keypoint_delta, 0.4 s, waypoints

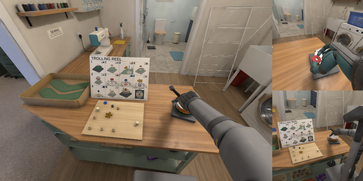R 231 440 441, -30 82 49, 86 1 52, 14, tips 14 20 91, 15 56 92, 6 38 55. Base. Camera 566, 0 64 77, 100 0 0

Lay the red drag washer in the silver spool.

R561507512532501520511500500t500502498i500494498m500500500 B500500500
